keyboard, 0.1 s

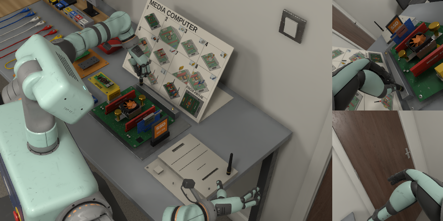R 194 1049 740, 34 35 87, 94 -11 -33, 81, tips 13 -10 103, 18 89 104, 3 90 105. L -83 1222 1361, 0 100 0, -78 0 63, 2, tips 13 -32 104, 18 -47 106, 3 -47 105. Base. Camera 1306, 1 72 69, 100 -1 0

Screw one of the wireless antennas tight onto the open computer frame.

L> q7 z2 thumb 0 1 0 index 0 -1 0 middle 0 -1 0
